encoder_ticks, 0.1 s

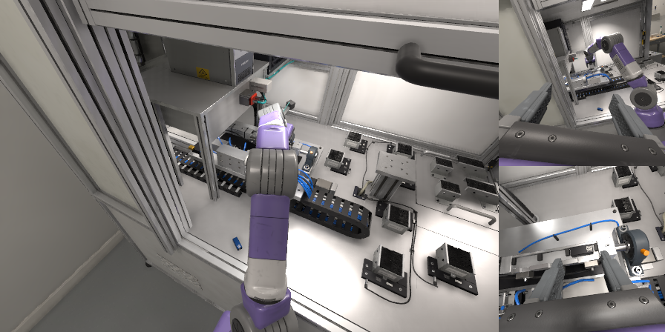R joints 34 15 -36 77 155 -37 39, 224 -768 296, 0 -66 -75, -100 0 0, 60. L joints -28 -12 -33 110 59 90 56, 299 107 514, -2 -100 -7, -91 4 -41, 94. Torso joints 242. Camera 9 -72 825, 34 -63 -70, -88 -47 0
2429,2214,1642,2924,3812,1632,2490,60,1728,1909,1677,3300,2719,3068,2685,94,242

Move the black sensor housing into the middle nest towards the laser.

2447,2227,1649,2909,3829,1634,2476,60,1728,1909,1678,3300,2719,3067,2685,94,242
